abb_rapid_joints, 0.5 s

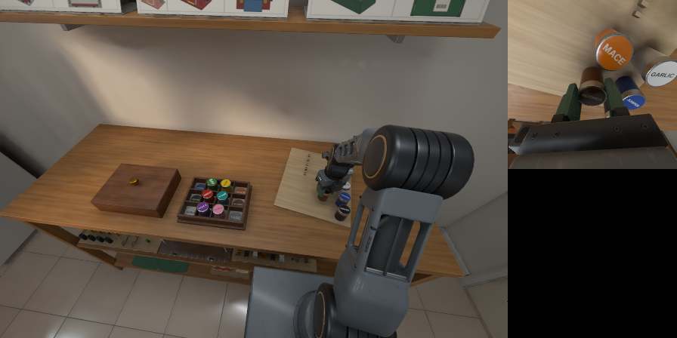R joints 7 27 111 0 41 -27, 484 -51 954, 0 0 -100, 34 -94 0, 40. Torso joints 543. Base. Camera 18 176 1569, 66 8 -75, 13 -99 0
MoveAbsJ [6.8,27.1,111.2,-0.1,41.4,-26.6], vmax, fine, tool0;
g_MoveTo 40.3;
Set_torso [543.3];
Set_base [0.0,0.0,0.0];

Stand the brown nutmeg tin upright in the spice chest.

MoveAbsJ [-3.0,18.8,113.8,-0.1,47.5,-29.9], vmax, fine, tool0;
g_MoveTo 30.3;
